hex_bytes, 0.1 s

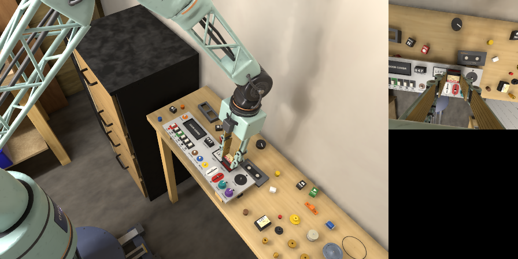R 110 857 570, -10 99 -7, 57 0 -82, 44. Base. Camera 947, -2 78 63, 100 2 0

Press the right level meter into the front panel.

808800831800800800CAE800800800
